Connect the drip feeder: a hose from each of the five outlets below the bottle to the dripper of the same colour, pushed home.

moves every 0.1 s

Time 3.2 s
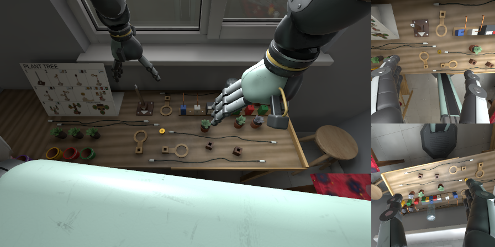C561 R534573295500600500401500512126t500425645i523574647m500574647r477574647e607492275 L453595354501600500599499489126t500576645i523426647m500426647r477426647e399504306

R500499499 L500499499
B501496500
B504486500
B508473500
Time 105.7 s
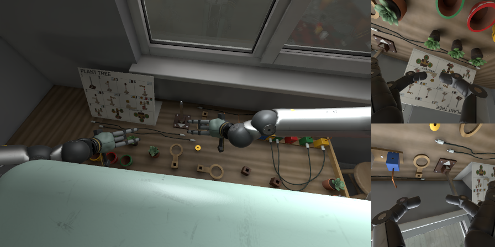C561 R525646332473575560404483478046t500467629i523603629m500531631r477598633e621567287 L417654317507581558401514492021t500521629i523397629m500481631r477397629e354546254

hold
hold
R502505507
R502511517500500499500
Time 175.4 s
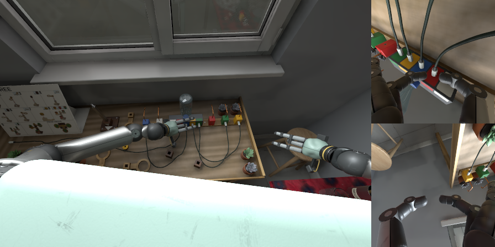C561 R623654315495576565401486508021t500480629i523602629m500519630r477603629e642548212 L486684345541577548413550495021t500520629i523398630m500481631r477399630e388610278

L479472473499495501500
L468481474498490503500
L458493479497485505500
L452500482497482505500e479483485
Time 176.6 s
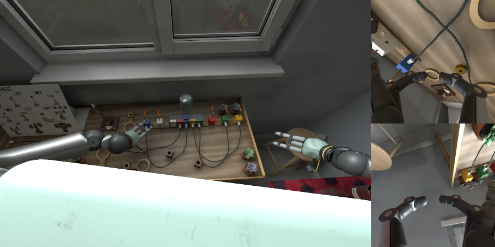C561 R623654315495576565401486508021t500480629i523602629m500519630r477603629e642549213 L430678325493589546434530431021t500520629i523398629m500481631r477398629e364588262

L448501492494480502500
L449501493493481502500
L449501494493481501500e495485505
L448501496493480501500
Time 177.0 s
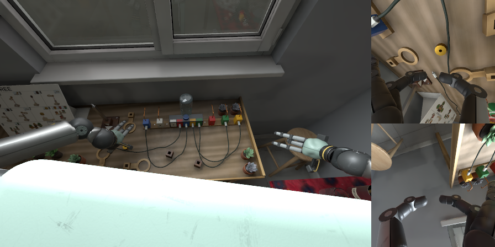C561 R623654315495576565401486508021t500480629i523602629m500519630r477603629e642549213 L405678322478592532459521411021t500520629i523398629m500481631r477398629e361581262

L447501497493480500500
L448501499493480499500
L447500501493480499500
L448500503493480499500
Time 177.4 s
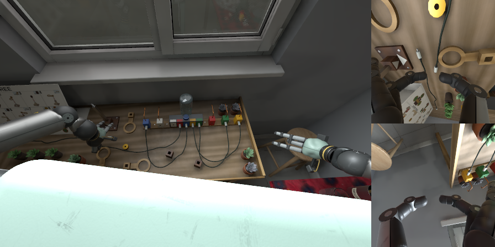C561 R623654315495576565401486508021t500480629i523602629m500519630r477603629e642549213 L382678322472595515488512401021t500520629i523398629m500481631r477398629e359574262

L452500504494482499500
L461500503495485498500
L473500502496489498500
L486499501
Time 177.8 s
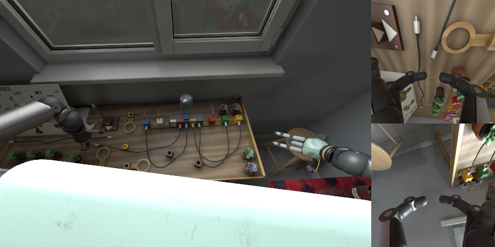C561 R624654315495576565401486508021t500480629i523602629m500519630r477603629e643548212 L367679323473596503509505401021t500520629i523398629m500481631r477398629e359572263

L495499500
L499499499500500501500
hold
hold
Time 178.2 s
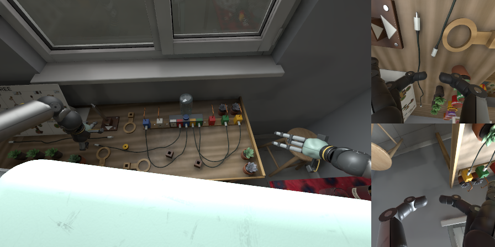C561 R623654315495576565401486508021t500480629i523602629m500519630r477603629e642549212 L367678323472596502509505401021t500520629i523398629m500481631r477398629e359572264

hold
hold
hold
L501500500
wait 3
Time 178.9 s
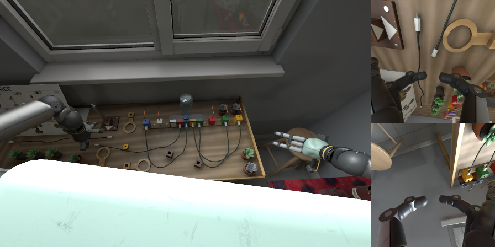C561 R623654315495576565401486508021t500480629i523602629m500519630r477603629e642549212 L367679323472596502509505401021t500520629i523398629m500481631r477398629e359573264

L500502499501506500500
L501505499501512500500
L501505498502519500500
L502505498502524499500
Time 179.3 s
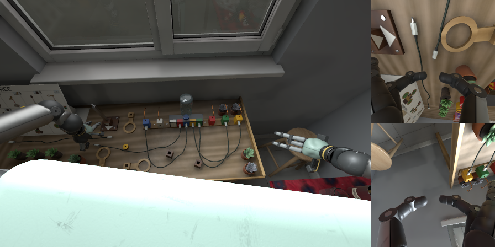C561 R623654315495576565401486508021t500480629i523602629m500519630r477603629e642548212 L367680323473596508492506401021t500520629i523398629m500481631r477398629e358570262

L502511497502525499500
L502519498502524499500
L501522499502519499500
L500520500502512499500
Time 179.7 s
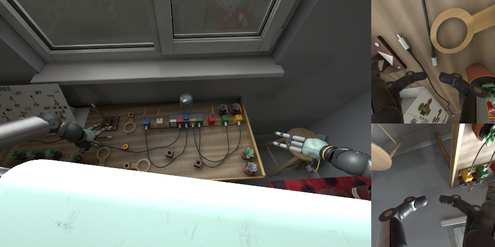C561 R623654315495576565401486508021t500480629i523602629m500519630r477603629e642549213 L368687323479596518459508409021t500520629i523398629m500481631r477398629e357568260

L500512498501506500500
L500503499
hold
hold
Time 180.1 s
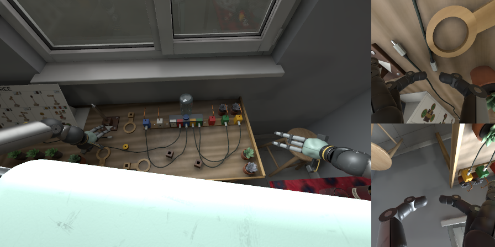C561 R623654315495576565401486508021t500480629i523602629m500519630r477603629e643549213 L368691323480596520454509412021t500520629i523398629m500481631r477398629e357569260

L501506500
L501513501
L501516500
L500514500500499500500
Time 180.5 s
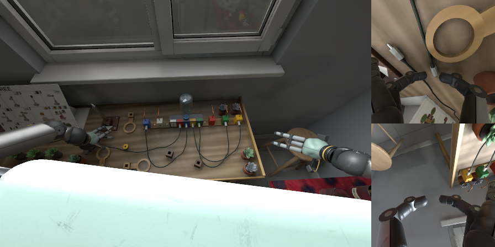C561 R623654315495576565401486508021t500480629i523602629m500519630r477603629e642549213 L368695323480596520454509412021t500520629i523398629m500481631r477398629e358574259

L500511499
L501507499
L500503499
hold
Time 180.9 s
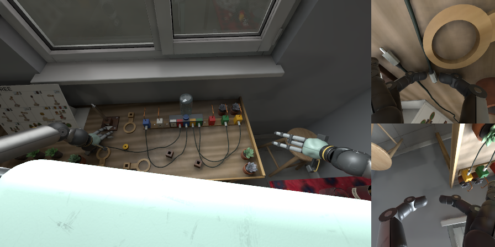C561 R623654315495576565401486508021t500480629i523602629m500519630r477603629e642549213 L368698323479596520455508411021t500520628i523398629m500481631r477398629e359577260

hold
Lt500501502
L501503500
Lt500500502m500502500
Lt500497502m500505500
Lt500497501m500505500
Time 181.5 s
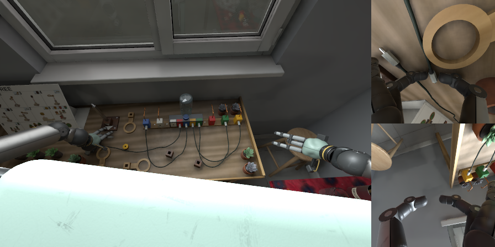C561 R623654316495576565401486508021t500480629i523602629m500519630r477603629e642549213 L368699324479596519455508411017t500519628i523398629m500484631r477398629e359577260

L501504500t500497501m500505500
Lt500497501m500505500
L501503500m500505500
Lt500502501m500501499
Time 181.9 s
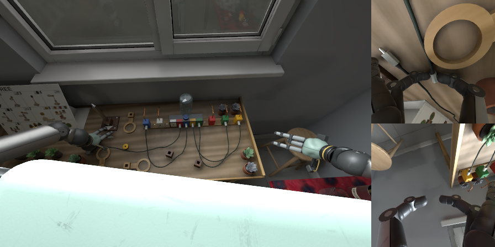C561 R623654316495576565401486508021t500480629i523602629m500519630r477603629e642549213 L368699324479596519455508411011t500516628i523398629m500488631r477398629e359577260

L501504500t500496498i500502502m500511493r500502502
Lt500488493i500504504m500521484r500504503
Lt500483490i500506505m500527478r500506505
L501504500i500506505m500523483r500506505
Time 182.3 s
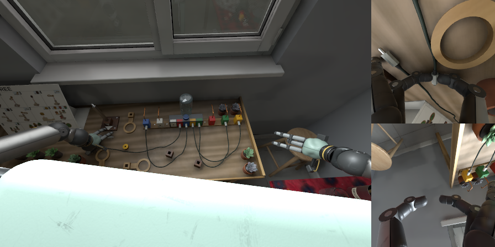C561 R623654316495576565401486508021t500480629i523602629m500519630r477603629e642549213 L368699324479596519455508411006t500516626i523401632m500492627r477401632e359577260

Lt500482490i500506505m500524484r500506505
L501503499t500483491i500506505r500506505
Li500506505r500507505
Li500507505
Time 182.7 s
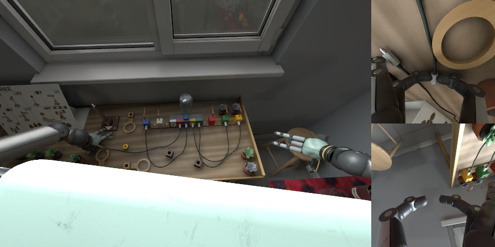C561 R623654316495576565401486508021t500480629i523602629m500519630r477603629e642549213 L368699324480596520455509411005t500515626i523404635m500492628r477405635e359577260

L500504499500500500500i500507505r500507505
L500504498
hold
Li500506504r500507504
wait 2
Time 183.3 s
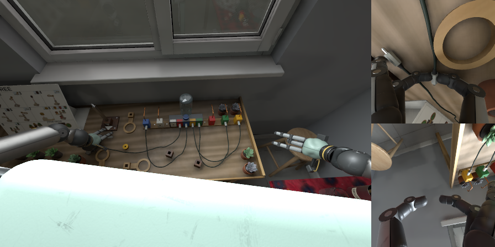C561 R623654316495576565401486508021t500480629i523602629m500519630r477603629e642549213 L368699324480596521455510411005t500515626i523406637m500492628r477407637e359577259

Li500507504r500507504
hold
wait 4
L499504497500500503500t500483489i500507504m500524483r500507504
L499504497502499506500
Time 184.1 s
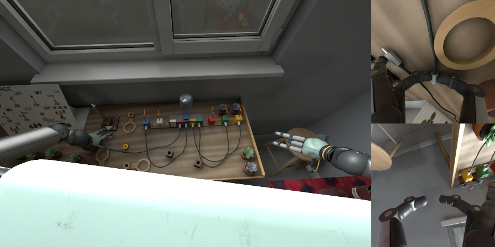C561 R623654316495576565401486508021t500480629i523602629m500519630r477603629e642549213 L369699324479595523455511412005t500515626i523408637m500492628r477409637e359577259

L499504497504499507500
L499504497504499507500r500506504
L499504497504499508500
L499504497504499508500i500507504m500524484r500505503
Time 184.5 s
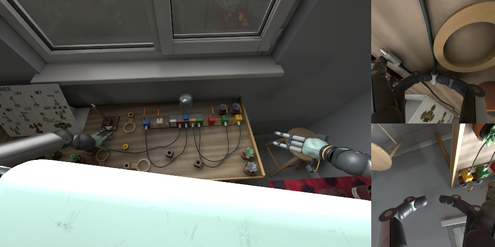C561 R623654316495576565401486508021t500480629i523602629m500519630r477603629e642549213 L368698324469591529454513412005t500515626i523408637m500492628r477415641e359578258

Lr500506503
L498504498500499502500r500506503
hold
hold
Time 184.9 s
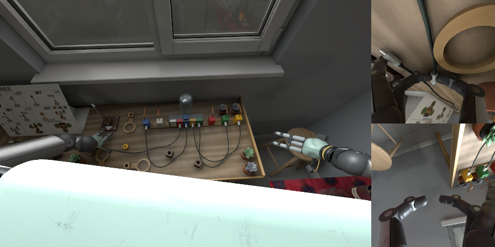C561 R623654316495576565401486508021t500480629i523602629m500519630r477603629e642549213 L368698324466588531455514412005t500515626i523409637m500491629r477422645e359579258

hold
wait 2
L499501499497499498500t500488492i500505503m500518489
L498501498494499495500t500496498i500501501m500506498
L497500498493498494500t500501500i500499500m500501500
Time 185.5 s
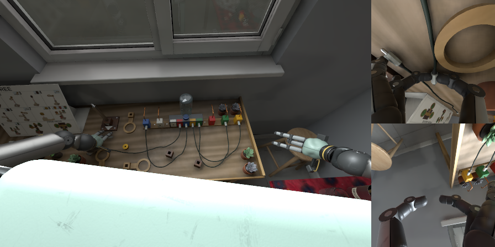C561 R623654316495576565401486508021t500480629i523602629m500519630r477603629e642549213 L369698324468590529455513411005t500515627i523409638m500491629r477422645e359578258

L498498498493498494500m500500499
L499499499495499496500t500501499i500501500m500500499
Lt500501499i500501500m500500499
Lt500503499m500498499
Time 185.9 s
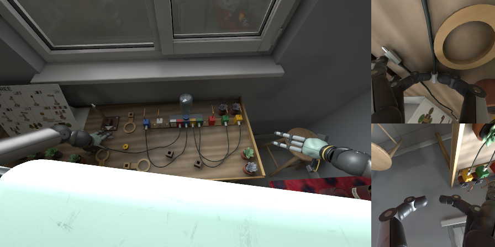C561 R623654316495576565401486508021t500480629i523602629m500519630r477603629e642549213 L369698324475594523457510410010t500517627i523409637m500489630r477421644e359577259

Lt500506501i500496497m500492500r500493497
Lt500507501i500493496m500491500r500488494
Lt500503502i500491494m500493501r500485491
Lt500500502m500497501r500479485
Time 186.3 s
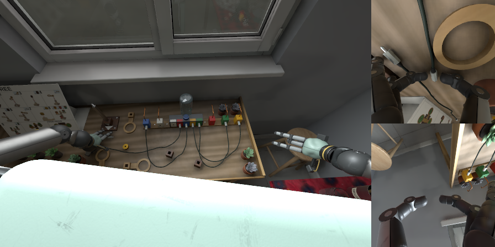C561 R623654316495576565401486508021t500480629i523602629m500519630r477603629e642549213 L369698323474594523457510410021t500522627i523403634m500483630r477414641e359577259

Lt500498501i500496497m500500501r500482485
L500500499499500501500t500498501i500497497r500488490
L500502498500500502500r500498498
L501503498500499502500
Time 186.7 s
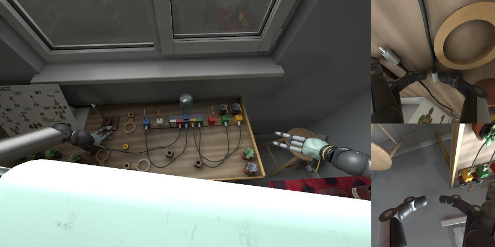C561 R623654315495576565401486508021t500480629i523602629m500519630r477603629e642549213 L368698323473594522458508410021t500520628i523399630m500481631r477396628e359578259

L501503498500499502500
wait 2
Lt500501502
hold
Lt500500502m500502500
Lt500497501m500505500
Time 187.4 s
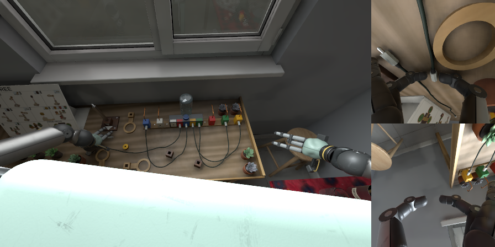C561 R623654315495576565401486508021t500480629i523602629m500519630r477603629e642549213 L368698323471593521458507410019t500519628i523397629m500482631r477397629e360579259

Lt500496501
Lm500505500
Lt500497501m500505500
Lm500505500
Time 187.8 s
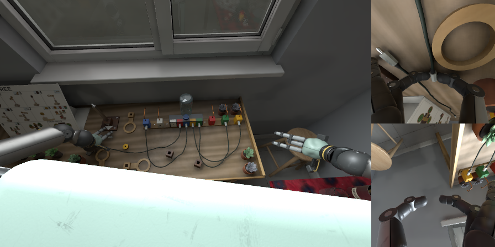C561 R623654316495576565401486508021t500480629i523602629m500519630r477603629e642549213 L368698323471593521458507410011t500516628i523397629m500487631r477397629e360579259

Lt500497501m500502500
L501503500t500498499i500501501m500506496r500501501
L501504500t500491494i500505504m500517488r500505504
Lt500485490i500506505m500526479r500506505
